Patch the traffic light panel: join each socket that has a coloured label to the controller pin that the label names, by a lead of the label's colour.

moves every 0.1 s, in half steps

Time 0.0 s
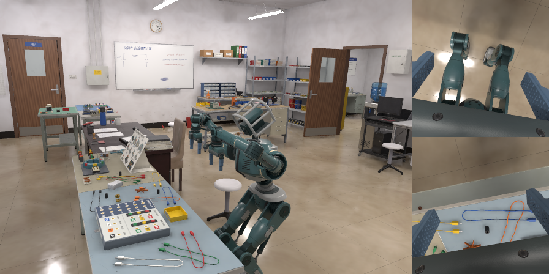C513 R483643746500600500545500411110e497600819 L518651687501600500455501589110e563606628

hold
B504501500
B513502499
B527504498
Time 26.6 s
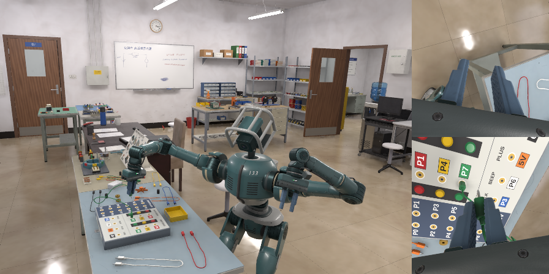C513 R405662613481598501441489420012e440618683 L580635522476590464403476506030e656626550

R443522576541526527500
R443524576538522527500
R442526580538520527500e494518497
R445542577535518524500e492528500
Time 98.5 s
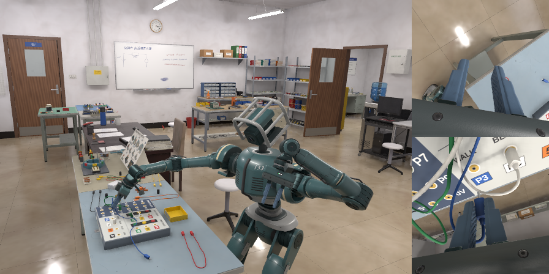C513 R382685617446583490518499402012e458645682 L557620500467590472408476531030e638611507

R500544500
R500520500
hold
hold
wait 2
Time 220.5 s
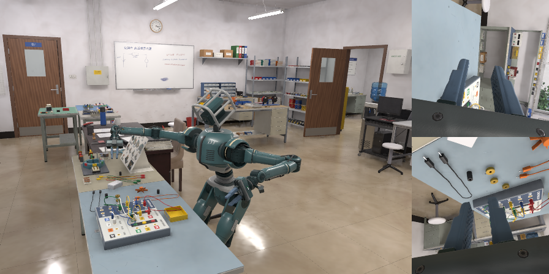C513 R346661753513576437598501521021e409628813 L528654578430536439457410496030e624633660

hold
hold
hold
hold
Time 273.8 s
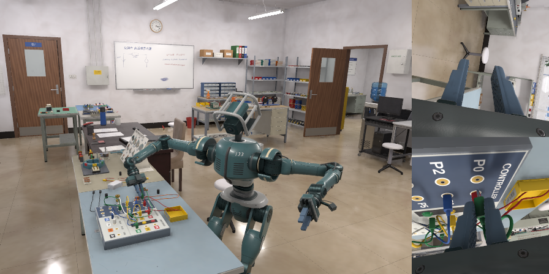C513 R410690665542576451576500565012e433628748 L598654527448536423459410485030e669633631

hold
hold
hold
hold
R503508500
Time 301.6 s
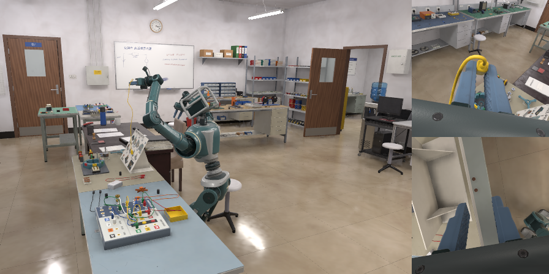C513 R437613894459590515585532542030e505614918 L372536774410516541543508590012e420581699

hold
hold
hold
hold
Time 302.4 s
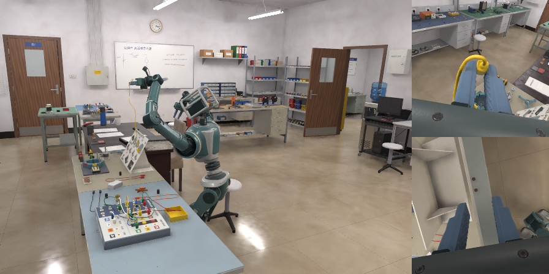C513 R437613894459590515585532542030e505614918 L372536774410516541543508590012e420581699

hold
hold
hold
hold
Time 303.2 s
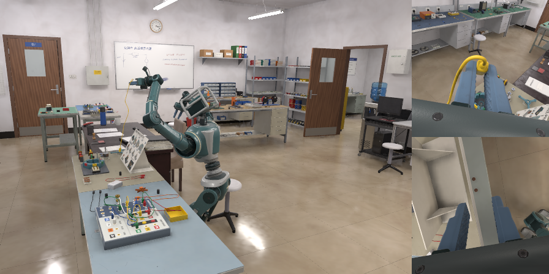C513 R437613894459590515585532542030e505614918 L372536774410516541543508590012e420581699

hold
hold
hold
hold
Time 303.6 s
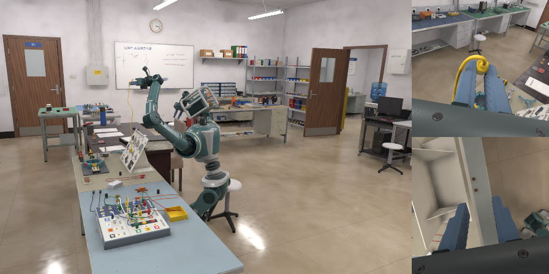C513 R437613894459590515585532542030e505614918 L372536774410516541543508590012e420581699

hold
hold
hold
hold
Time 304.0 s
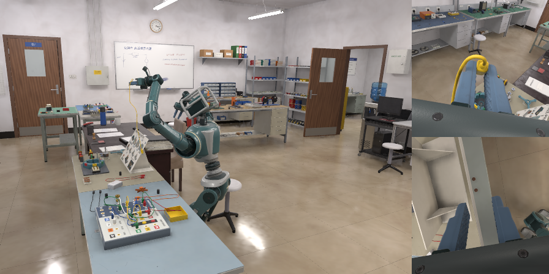C513 R437613894459590515585532542030e505614918 L372536774410516541543508590012e420581699

hold
hold
hold
hold
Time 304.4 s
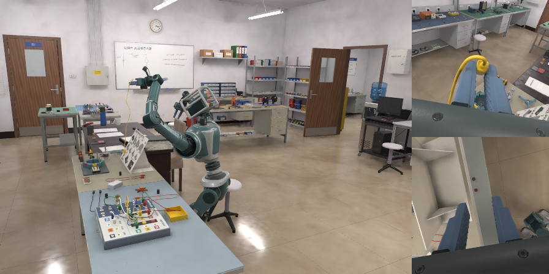C513 R437613894459590515585532542030e505614918 L372536774410516541543508590012e420581699

hold
hold
hold
hold
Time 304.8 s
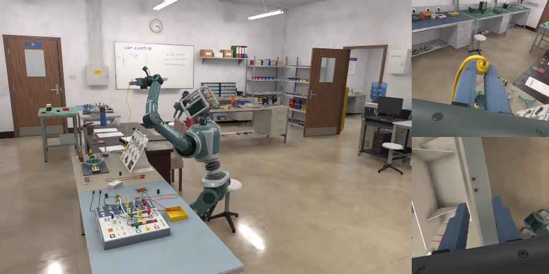C513 R437613894459590515585532542030e505614918 L372536774410516541543508590012e420581699

hold
hold
hold
hold
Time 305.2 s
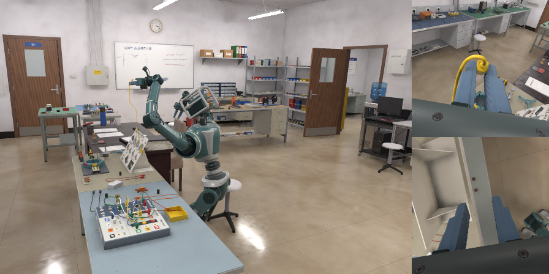C513 R437613894459590515585532542030e505614918 L372536774410516541543508590012e420581699

hold
hold
hold
hold
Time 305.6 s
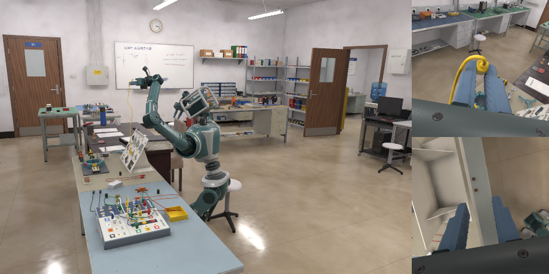C513 R437613894459590515585532542030e505614918 L372536774410516541543508590012e420581699

hold
hold
hold
hold
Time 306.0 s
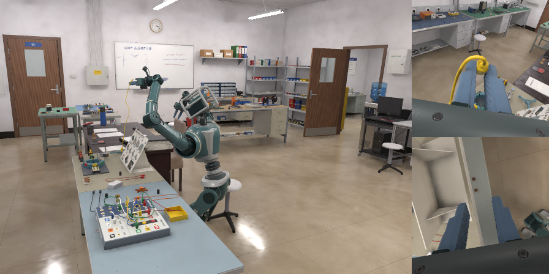C513 R437613894459590515585532542030e505614918 L372536774410516541543508590012e420581699

hold
hold
hold
hold
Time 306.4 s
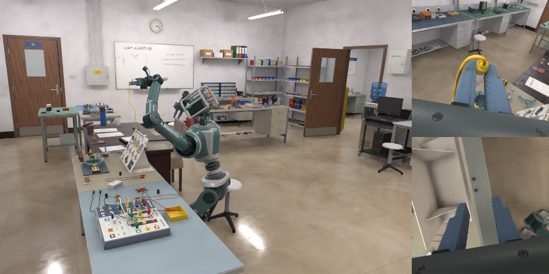C513 R437613894459590515585532542030e505614918 L372536774410516541543508590012e420581699

hold
hold
hold
hold
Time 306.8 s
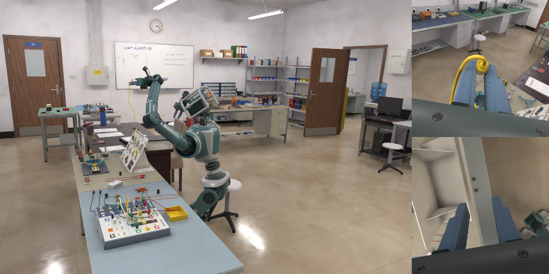C513 R437613894459590515585532542030e505614918 L372536774410516541543508590012e420581699

hold
hold
hold
hold
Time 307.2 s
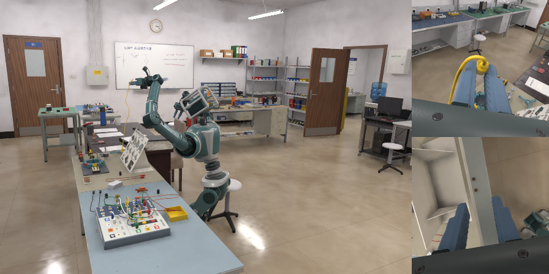C513 R437613894459590515585532542030e505614918 L372536774410516541543508590012e420581699

L494500516500502500500
L484500535500504500500
L471502558500506500500e490490532
L464502571500510503500
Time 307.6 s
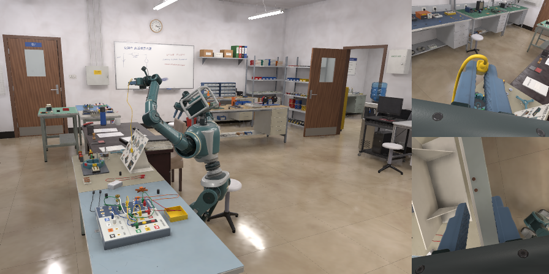C513 R437613894459590515585532542030e505614918 L369536781411516544545508589012e419580703

L465500573500510503500
L467500568500510503500
L474500555
L479500543501504501500
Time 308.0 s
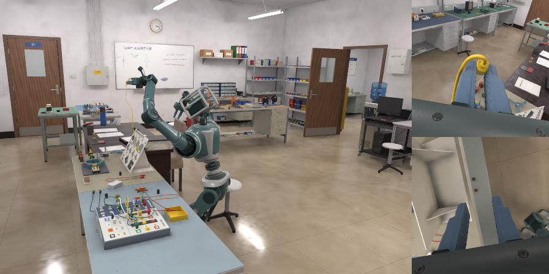C513 R437613894459590515585532542030e505614918 L361536795414514549551509586012e415579713

L486500530500504500500
L491500519
L496500507
hold
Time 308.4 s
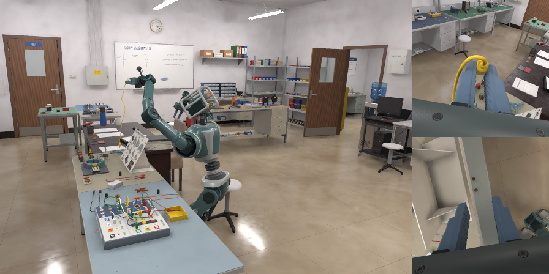C513 R437613894459590515585532542030e505614918 L359536800415515551552509585012e414578717

hold
hold
hold
hold
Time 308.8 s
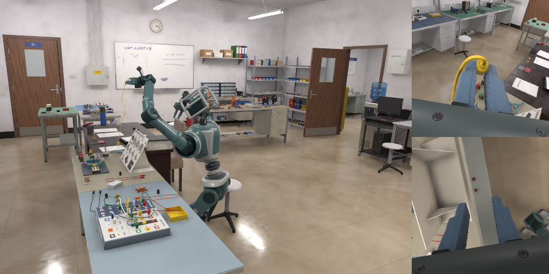C513 R437613894459590515585532542030e505614918 L359536800415515551552509585012e414578716

hold
hold
B499502504
B496506513
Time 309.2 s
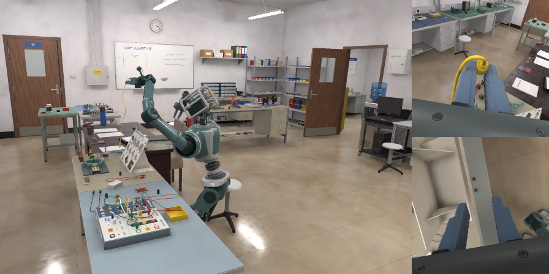C513 R436613894459590514585532543030e505614918 L359536799415515551552509585012e414578716

B492512526
B488518539
B484523551
B481526560
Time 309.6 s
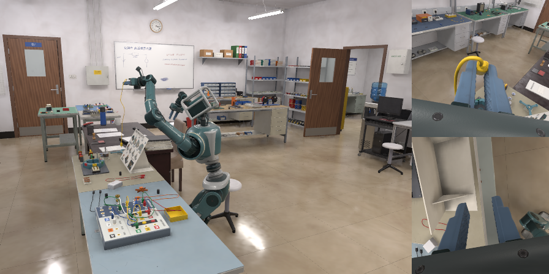C513 R427613878458590510580532552030e492614909 L360536776410515541542509590012e424578699

B479529567
B477532573
B475534576
B475534578
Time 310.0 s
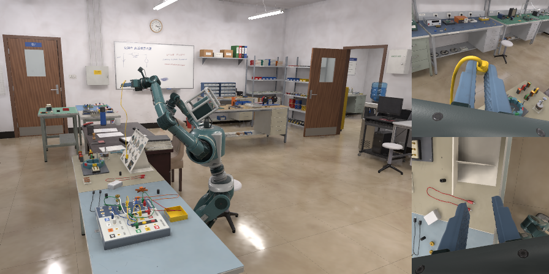C513 R414613844457590501567532567030e471614889 L370536730403515521523509597012e449578669

B476532576
B477531572
B479528565
B482525557
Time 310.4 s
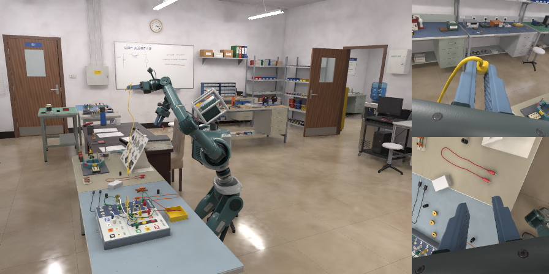C513 R409613808457590492551532580030e455614864 L391536687401514500501509600012e481578645

B485521548
B489516536
B493510523
B498505510
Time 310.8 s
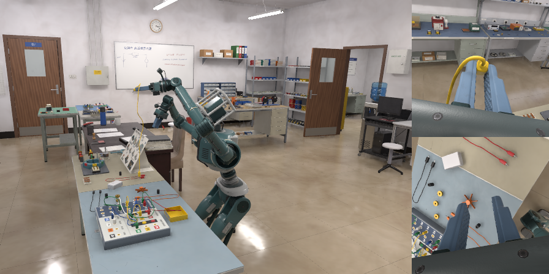C513 R409613789459590487541532585030e449614850 L405536667402514489490509599012e499578635

B501503506
B503506512
B504513524
B505519535
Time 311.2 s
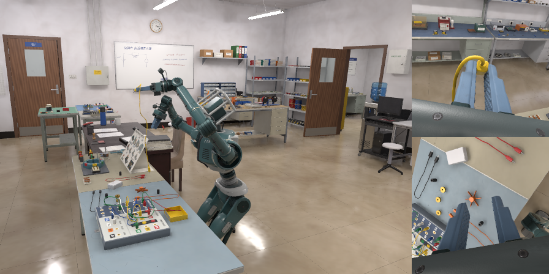C513 R407613782459590485538532587030e444614844 L408536660402515485486509599012e503578631

B506524544
B507528551
B507532557
L501500499 B508535563
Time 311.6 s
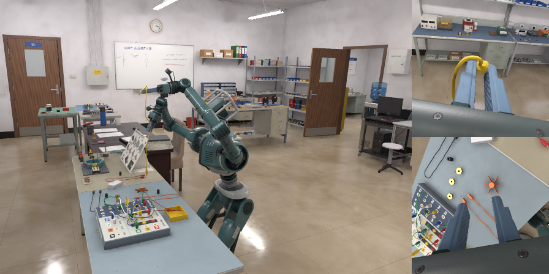C513 R403613752462590479525532591030e431614818 L422536631406515471472509595012e521578617

B509537566
B509538569
B508537568
B508536566
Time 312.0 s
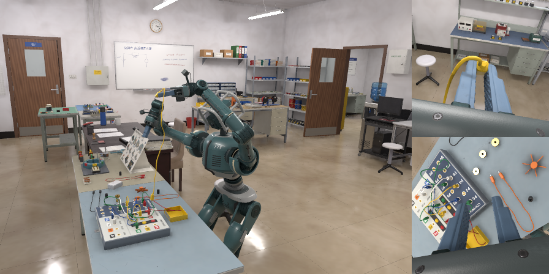C513 R406613710467590472506532595030e420614781 L449536595413515452453509588012e548578601

B508534562
B508531558
B507528552
B506523544
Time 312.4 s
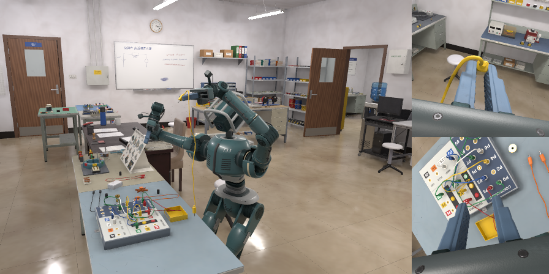C513 R415613675472590467489532594030e416614748 L477536570423515438438509578012e574578593

B505518534
B504513524
B502508514
hold
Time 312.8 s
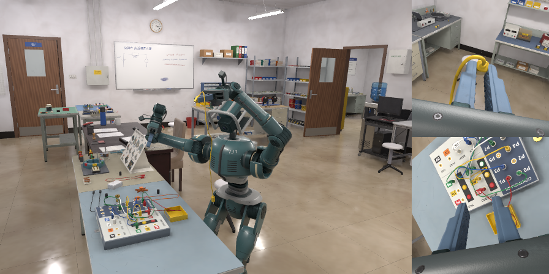C513 R421613660475590465482532593030e416614733 L491536560428515432432509573012e586578591

hold
hold
hold
hold
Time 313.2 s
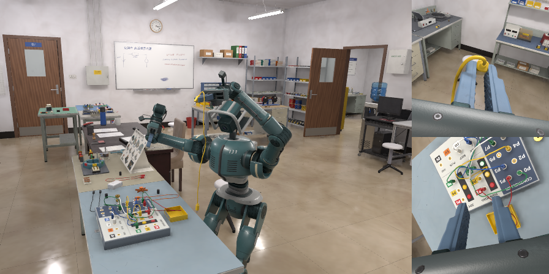C513 R421613661475590464482532593030e416614733 L491536561428515432432509573012e585578591

hold
hold
hold
hold
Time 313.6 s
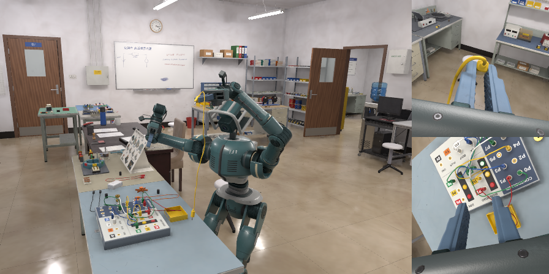C513 R421613661475590464482532593030e416614733 L491536561428515432432509573012e586578591

hold
hold
hold
hold
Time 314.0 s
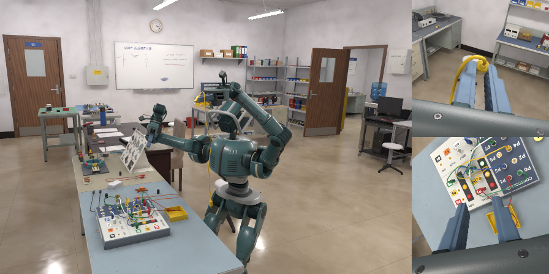C513 R421613661475590464482532593030e416614733 L491536561428515432432509573012e586578591

hold
hold
hold
hold
